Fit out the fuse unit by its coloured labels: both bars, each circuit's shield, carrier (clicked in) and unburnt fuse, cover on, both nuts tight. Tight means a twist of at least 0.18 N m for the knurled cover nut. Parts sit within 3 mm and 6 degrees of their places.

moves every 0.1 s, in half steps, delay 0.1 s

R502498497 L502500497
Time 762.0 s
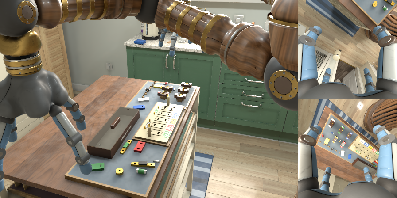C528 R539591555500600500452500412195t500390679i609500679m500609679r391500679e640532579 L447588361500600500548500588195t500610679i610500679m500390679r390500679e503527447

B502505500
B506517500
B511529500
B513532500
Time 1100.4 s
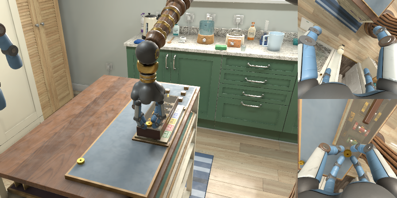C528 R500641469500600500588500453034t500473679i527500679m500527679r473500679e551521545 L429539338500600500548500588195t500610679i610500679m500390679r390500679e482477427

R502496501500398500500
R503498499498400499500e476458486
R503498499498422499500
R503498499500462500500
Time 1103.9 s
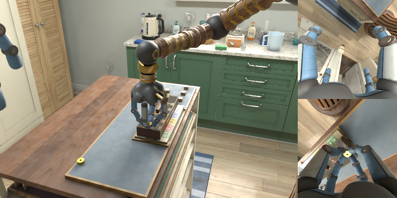C528 R500641469500600499406500535020t500480678i520499678m501520679r480500678e578567539 L429539338500600500548500588195t500610679i610500679m500390679r390500679e482478427

R503500499500610500500e529564452
R503500499500610500500
R503500499502610501500e528562442
R503500499502602501500
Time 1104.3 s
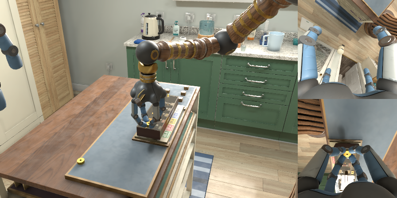C528 R500641469500600499473501596020t500480678i520499678m501519679r480499679e587585525 L429539338500600500548500588195t500610679i610500679m500390679r390500679e482478427

R503500499500564500500
hold
R503502499502502501500
hold
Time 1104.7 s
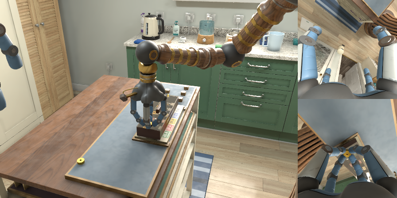C528 R500641469500600499512500599020t500480678i520499678m500519679r480499679e589590520 L429539338500600500548500588195t500610679i610500679m500390679r390500679e482478427

R503500499
R503500499500498500500t500505497i492502496m499491495r508500496
R503500499500496500500t500502499i497501499m500497499r503500499
R503500499500492500500t500499500i501500500m500501500r499500500
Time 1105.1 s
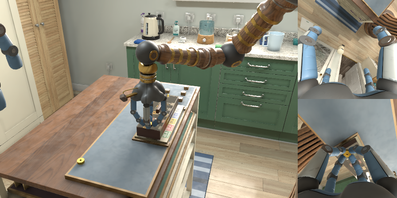C528 R500641469500600500512500599020t500479678i520499678m500519679r480499679e589590520 L429539338500600500548500588195t500610679i610500679m500390679r390500679e482478427

R503500499500482500500t500499500i501500500m500501500r499500500e491484516
R503502499500466500500t500498500i502500500m500502500r498500500
R503500499500440500500t500498500i502500500m500502500r498500500
R503498499499418502500t500496500i504500500m500504500r496500500e472450549
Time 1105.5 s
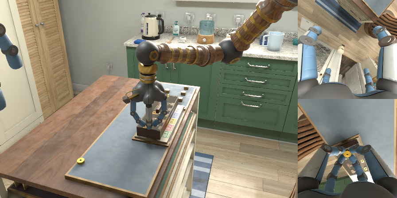C528 R500641469501600501485500599025t500477678i523500679m500522679r478499679e587585525 L429539338500600500548500588195t500610679i610500679m500390679r390500679e482477427

R501498498499404502500i504499499m501504500
R503498499498400499500t500499500i502499499e464438551
R503498499498400499500i501500500m500504500r498501500
R502498501498400499500t500500501m500503500e464436539
